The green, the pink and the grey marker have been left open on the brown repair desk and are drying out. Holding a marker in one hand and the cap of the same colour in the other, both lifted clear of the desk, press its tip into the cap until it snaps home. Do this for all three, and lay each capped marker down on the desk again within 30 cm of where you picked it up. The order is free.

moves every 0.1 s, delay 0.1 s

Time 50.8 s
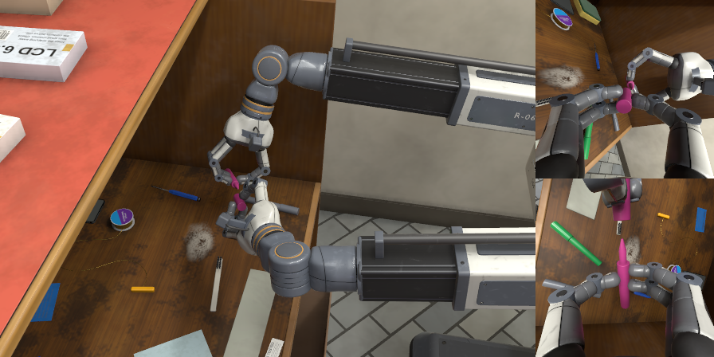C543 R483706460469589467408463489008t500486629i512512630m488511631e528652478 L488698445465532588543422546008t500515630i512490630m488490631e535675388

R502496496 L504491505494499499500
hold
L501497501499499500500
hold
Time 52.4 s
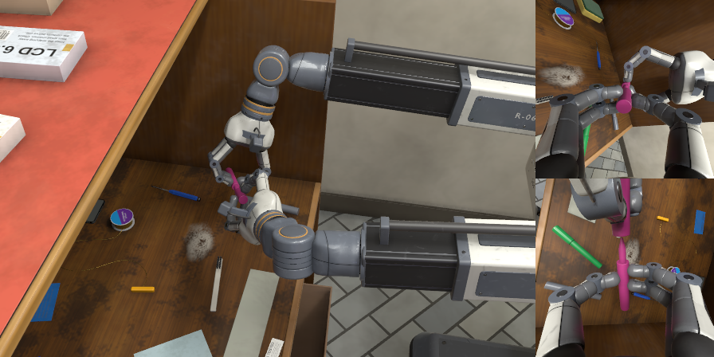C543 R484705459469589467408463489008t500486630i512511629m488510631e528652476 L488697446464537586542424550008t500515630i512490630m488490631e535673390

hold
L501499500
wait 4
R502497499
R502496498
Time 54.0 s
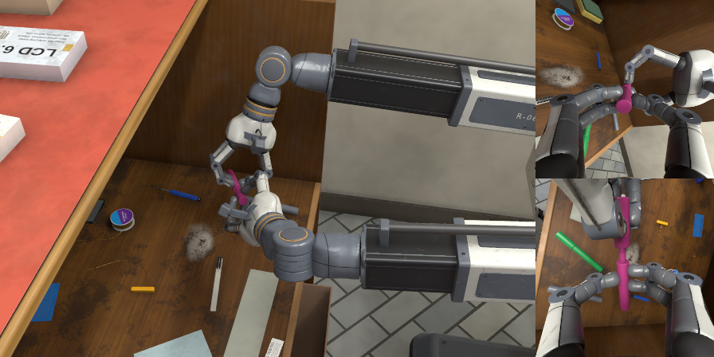C543 R484704457469589467408463489008t500486630i512511629m488510631e529651474 L488697446464536586542424550008t500515630i512490630m488490630e536673390

R502498498 L500499502i500509495
R502497497 L500500503t500489494i500510495m500509496
R502497496 L500500503
R502497496 L500500503m500509495
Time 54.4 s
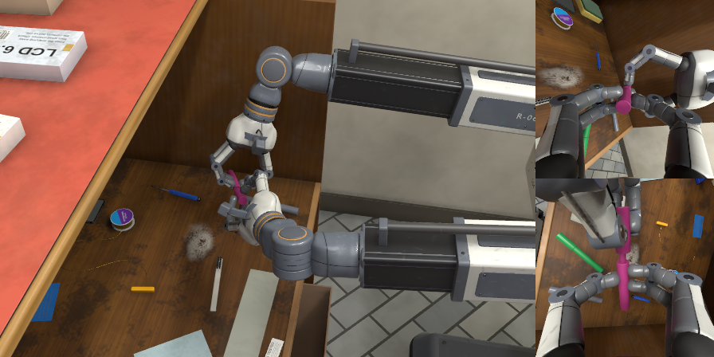C543 R485703455469589467408463489008t500486630i512511629m488510631e529651473 L488698447464536586542424549007t500514630i512490630m488490631e535674391

R502497496 L500500504
R502497496 L500500504
R502497496 L500500504
R502496494t500511492i500491495m500490495 L500500505t500488493i500511494m500510495
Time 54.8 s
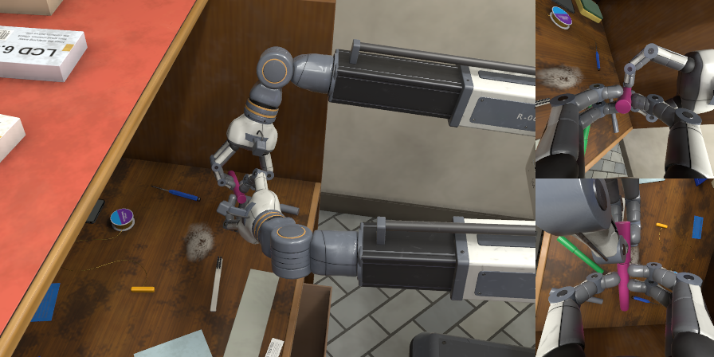C543 R485703455469589467408463489008t500486630i512511630m488510631e530650473 L488698448464536586542424550007t500514630i512490631m488490631e535674392

R502496494t500513491i500490494m500489494 Lt500486492i500512493m500511494
Rt500514490i500489493m500488493 L501500505t500485491i500513492m500512493
hold
R502497496 L501500504
R502498497 L501499502
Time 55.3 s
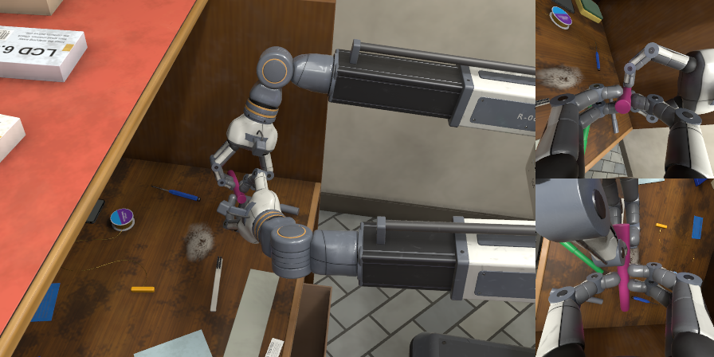C543 R485703454469589467408463489008t500486630i512511629m488511631e530650472 L488698448464536586542424549007t500514629i512490630m488490631e535674392

R501499499 L501498500
R501499501 L501498499
L501498499
R501499502t500511493i500492495m500490495 Lt500488493i500511494m500510495
Rm500491495 L501498498i500511493m500510494
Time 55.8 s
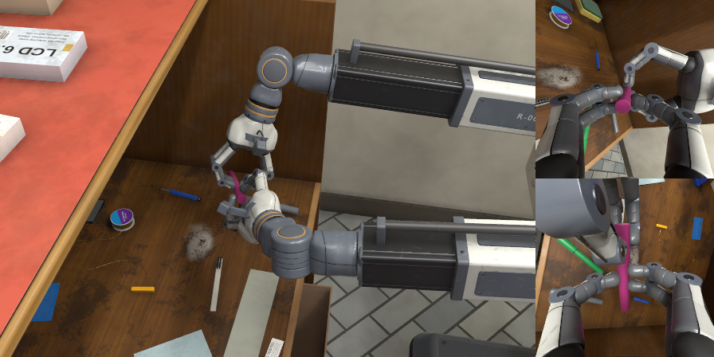C543 R485703454469589466408463489008t500486630i512511629m488511631e529650473 L488698448464536586542424549007t500514630i512490631m488490631e535674391

Rt500512492i500491495m500490495 L501497498500500500500t500487491i500512492m500511493
Rt500513491i500490494m500488494 Lt500485490i500513491m500512492
Rt500514490i500489494m500488493
L501499500
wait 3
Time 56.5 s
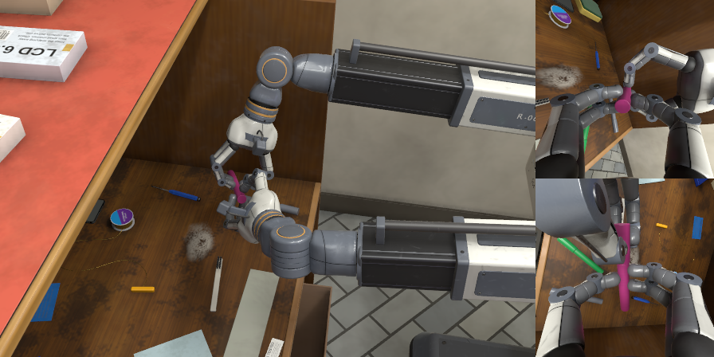C543 R485703455469589467408463489008t500486630i512511629m488511631e529650473 L488698448464536586542424549007t500514630i512490631m488490631e535674392

L501498500
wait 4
Rt500511492i500492495m500491495 L501498499t500492496i500507496m500507497
Rt500510493i500492496m500491496 L501498497t500500499i500501500m500501500
L502497497t500502500i500499500m500498500
Rt500512492i500491495m500490495 Lt500503500i500497500m500497500
Rt500513491i500490494m500489494 L501498499t500504499i500496499m500496499
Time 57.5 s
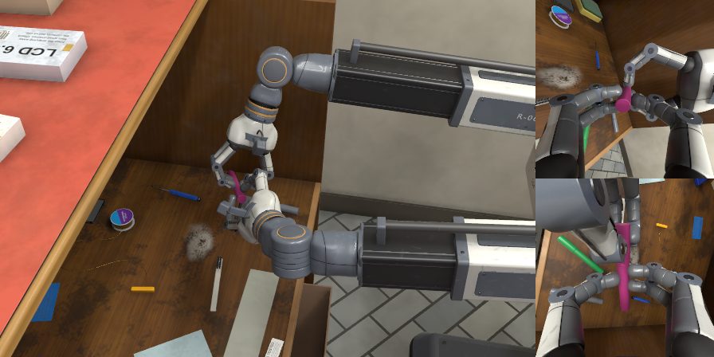C543 R485703455469589467408463489008t500486630i512511629m488511631e529650473 L488698448464536586542424549011t500516630i512488632m488489631e535674391

R500499500t500510493i500492496m500491496 Lt500507500i500492499m500491500
Lt500513500i500485499m500484499
Lt500517505i500479506m500478506
Lt500515507i500482508m500483507
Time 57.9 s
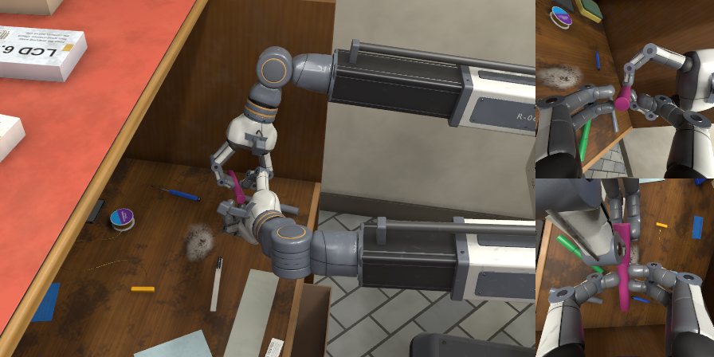C543 R485703455469589467408463489008t500486630i512511630m488511631e529650473 L488698448464536586542424549032t500526630i512477631m488477631e535674391

Lm500489506
hold
hold
hold
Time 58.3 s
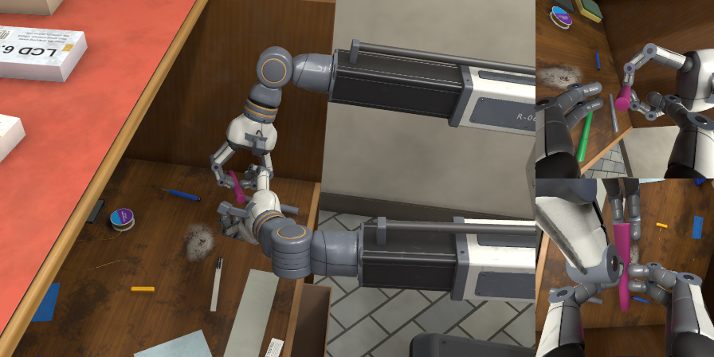C543 R485703455469589467408463489008t500486630i512511630m488510631e529650473 L488698448464536586542424549059t500538637i512462639m488463638e535674391

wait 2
Lt500501501
R501499502 L502497497
R500500505 L503496494
R499503508501499500500 L504494488
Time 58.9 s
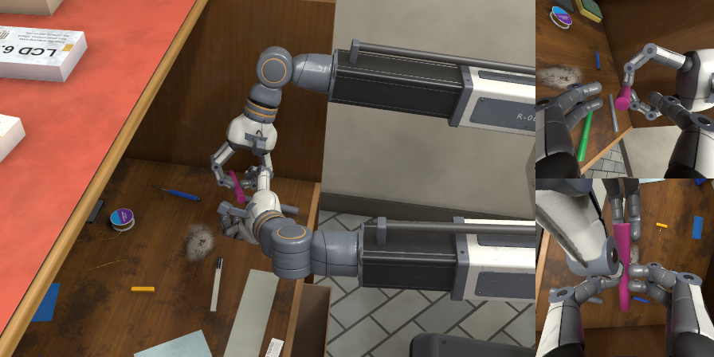C543 R485703455469589467408463489008t500486630i512511630m488510631e529651474 L488698447464536586542424549060t500539638i512462639m488463638e535673390

R498506512502496500500 L505491481
R497511514505488500500 L507488473
R497516514510478500500 L509484465
R497519512513472500500t500511493i500492495m500491495 L510484465
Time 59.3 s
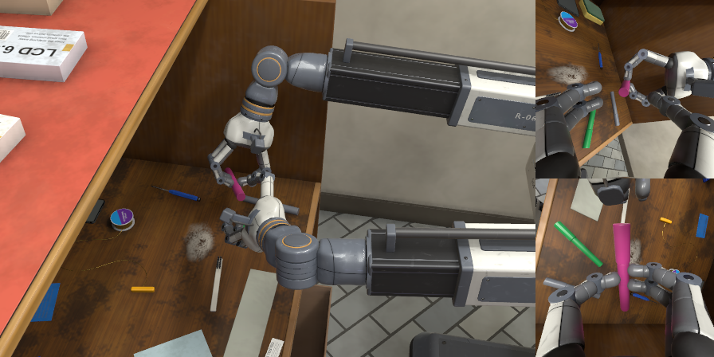C543 R484706460471590467409464480008t500486630i512511630m488510631e526652477 L490695439464536586542424549060t500539638i512462639m488463638e537671384

R497520511515468499500t500512491i500491494m500490494 L508488473
R498521510516467499500t500514491i500489494m500489494 L505492484
R498522510516466499500t500514490i500489493m500488493 L502496493
R498522511516466500500 L501498498
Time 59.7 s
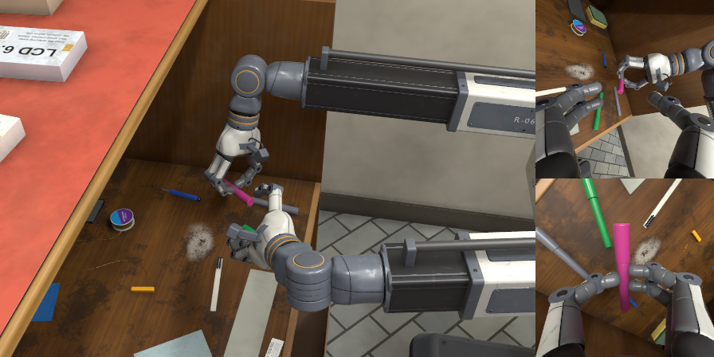C543 R482717466486597479433475430008t500486630i512511630m488511631e515659476 L493690427464536586542424549060t500539638i512462639m488463638e540667375

R498522511516466500500
R498522509515469499500
R499524507513475499500
R500525505509483500500
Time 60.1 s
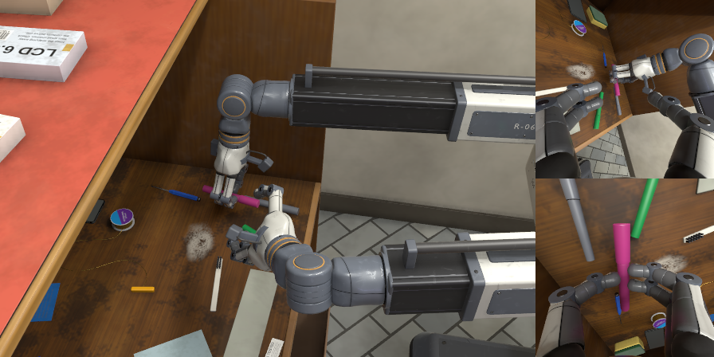C543 R481728470493600496473494404008t500486630i512511630m488510631e511667471 L493690427464536586542424549060t500539638i512462639m488463638e540667375

R500523502504491500500t500513491i500490494m500489494
R500518501501497500500t500510493i500492495m500492495
R500510500
R501504500m500492496
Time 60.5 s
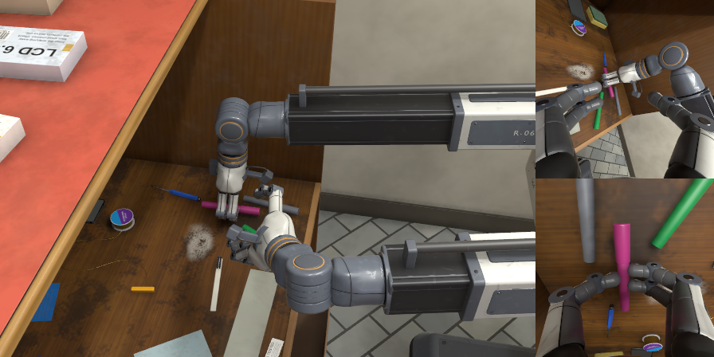C543 R481737472494600501485500401008t500486630i512511630m488511631e510674470 L493690427464536586542424549060t500539638i512462639m488463638e540667375

hold
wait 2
Rt500505497i500496498m500496498
Rt500499500i500499500m500499500
R501497500t500498500i500502500m500502500
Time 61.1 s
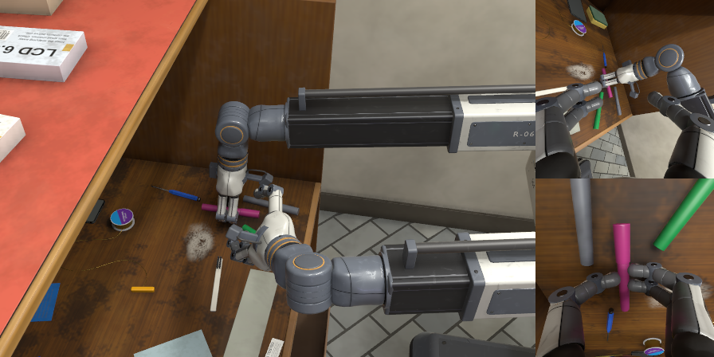C543 R481738471494600501485500401008t500486630i512512630m488511631e510674470 L493690427464536586542424549060t500539638i512462639m488463638e540667375

Rt500497500i500503500m500503500
R501493500t500496500i500505500m500505500
R502487500500499500500t500492500i500509500m500510500
R505475499t500494500
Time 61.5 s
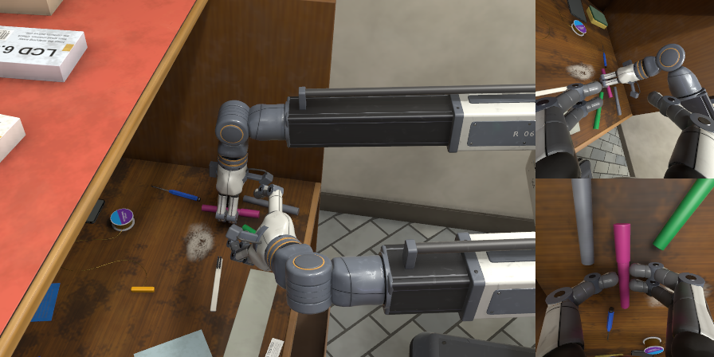C543 R481736471493600501485500401016t500482630i512515630m488514631e510672470 L493690427464536586542424549060t500539638i512462639m488463638e540667375

R508465498i500505501
R516457497
R522457496
R521465496
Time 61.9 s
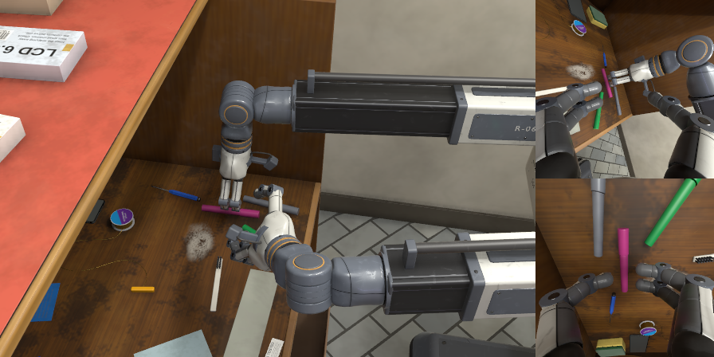C543 R486721471493600501486500401028t500477630i512521631m488522631e517658469 L493690427464536586542424549060t500539638i512462639m488463638e540667375

R516476497m500500499
R509487498
hold
R500498500
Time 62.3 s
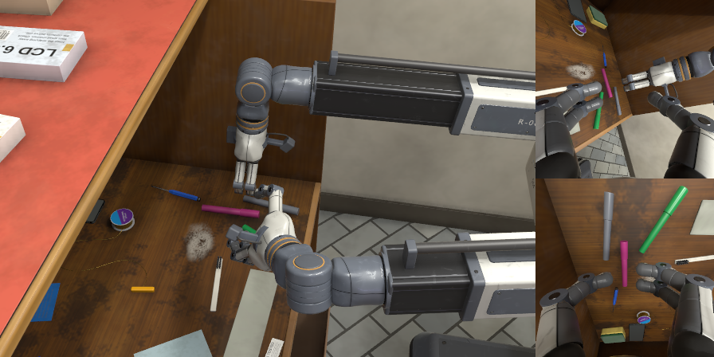C543 R491713469493600501486500401028t500476630i512522631m488522630e521653468 L493690427464536586542424549060t500539638i512462639m488463638e540667375

hold
hold
hold
hold
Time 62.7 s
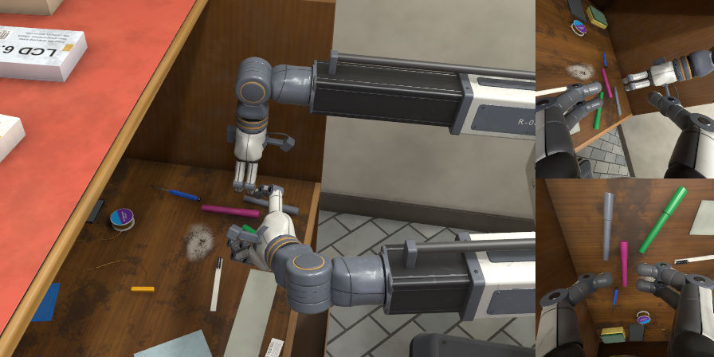C543 R491713470494600501486500401028t500476630i512522631m488522630e520653468 L493690427464536586542424549060t500539638i512462639m488463638e540667375

hold
hold
hold
hold
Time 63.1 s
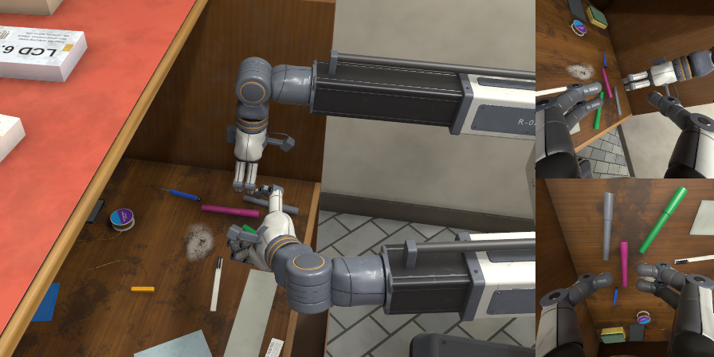C543 R491713470494600501486500401028t500476630i512522631m488522630e520653468 L493690427464536586542424549060t500539638i512462639m488463638e540667375

hold
hold
hold
hold
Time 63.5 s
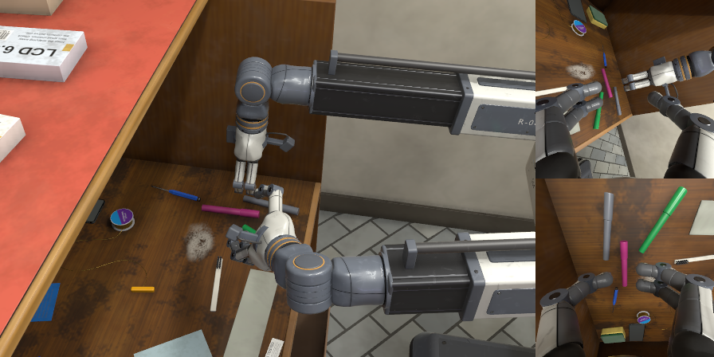C543 R491713470494600501486500401028t500476630i512522631m488522630e520653468 L493690427464536586542424549060t500539638i512462639m488463638e540667375

done
